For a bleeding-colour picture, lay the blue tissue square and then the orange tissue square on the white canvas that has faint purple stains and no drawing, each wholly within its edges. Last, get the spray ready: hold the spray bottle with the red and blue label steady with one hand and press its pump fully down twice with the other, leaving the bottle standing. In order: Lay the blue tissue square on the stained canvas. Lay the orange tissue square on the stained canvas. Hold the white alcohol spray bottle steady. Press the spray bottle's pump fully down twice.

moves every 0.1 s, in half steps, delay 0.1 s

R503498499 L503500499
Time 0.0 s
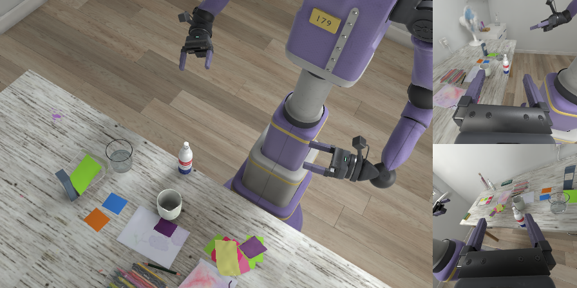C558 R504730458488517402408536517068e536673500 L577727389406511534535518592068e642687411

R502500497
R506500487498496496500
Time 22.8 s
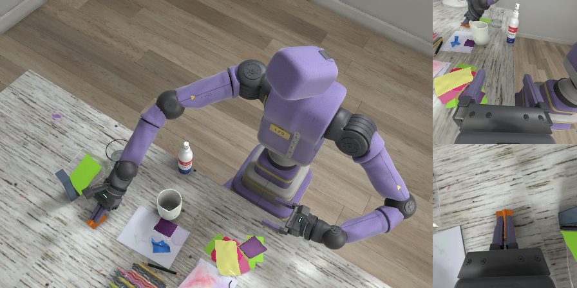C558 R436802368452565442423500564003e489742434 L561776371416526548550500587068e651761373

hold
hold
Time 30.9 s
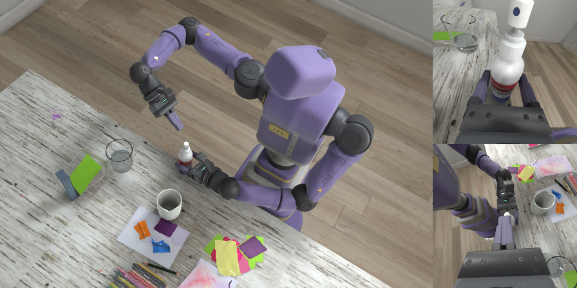C558 R497752420561557445433500425000e501726491 L498789418427524564566500575050e589779384

hold
L504498500500500500492
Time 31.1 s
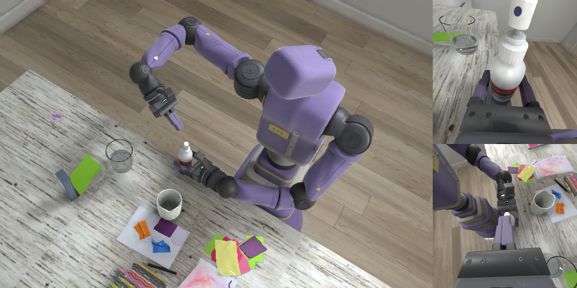C558 R497752420561557445433500425000e501726491 L497789418427524564566500575050e589779384

hold
L502498501500500500492
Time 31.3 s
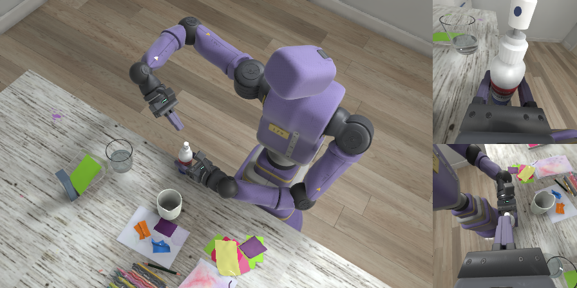C558 R497752420561557445433500425000e501726491 L498789418427524564566500575042e589779384

hold
hold
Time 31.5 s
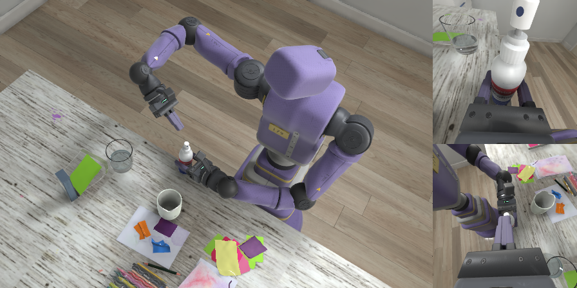C558 R497752420561557445433500425000e501726491 L498789418427524564566500575040e589779384

hold
L503498502500500500492
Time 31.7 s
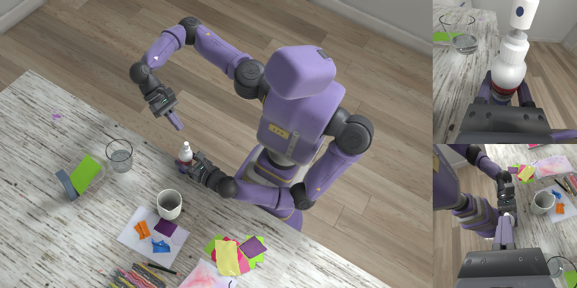C558 R497752420561557445433500425000e501726491 L498789418427524564566500575040e589779384

R505502499
R518518485
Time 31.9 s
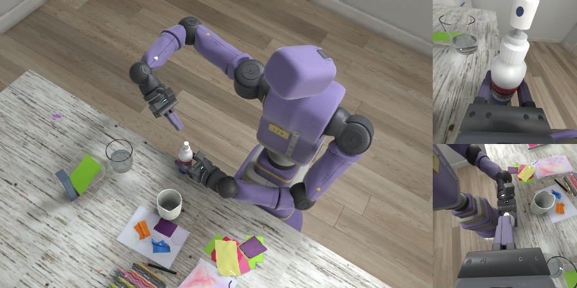C558 R497752420561557445433500425000e501726491 L498789419427524564566500575040e589779384

R531536472
R528540477
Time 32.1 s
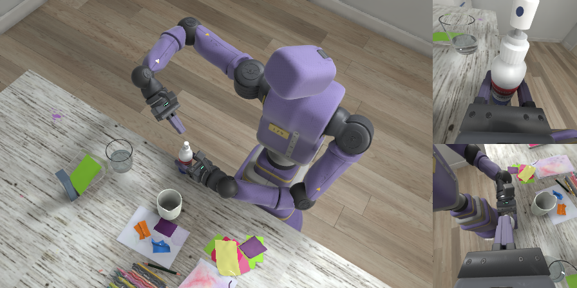C558 R499755417561557445433500425000e500726491 L498789419427524564566500575040e589779384

R517538487
R510538495
